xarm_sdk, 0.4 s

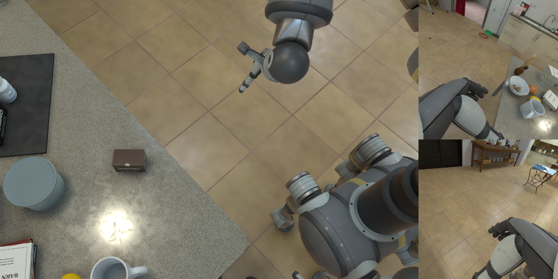R 347 -414 1039, 36 -21 -91, -81 -56 -19, 81, tips 13 -10 103, 18 89 104, 3 90 105, -11 90 102, -24 88 86. L 538 37 1051, 46 -72 -53, -62 -68 39, 81, tips 13 10 103, 18 -89 104, 3 -89 105, -11 -90 102, -24 -88 86. Camera 676 -47 1730, -22 -35 -91, -88 48 3
right.set_servo_cartesian([346.5, -413.8, 1039.0, -168.5, -21.7, -59.4])
right.set_gripper_position(850)
right.move_thumb(12.5, -10.3, 103.3)
right.move_index(17.8, 89.0, 104.3)
right.move_middle(3.3, 89.6, 105.3)
right.move_ring(-10.6, 89.9, 102.2)
right.move_little(-23.7, 87.8, 85.8)
left.set_servo_cartesian([538.2, 36.8, 1050.8, 143.7, -48.9, -13.2])
left.set_gripper_position(850)
left.move_thumb(12.6, 10.3, 103.3)
left.move_index(17.7, -89.0, 104.3)
left.move_middle(3.4, -89.5, 105.3)
left.move_ring(-10.6, -90.1, 102.1)
left.move_little(-23.6, -87.9, 85.7)

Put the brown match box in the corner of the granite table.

right.set_servo_cartesian([368.8, -435.1, 991.4, -153.2, -5.6, -93.5])
left.set_servo_cartesian([537.6, 36.4, 1050.8, 143.7, -49.0, -13.2])
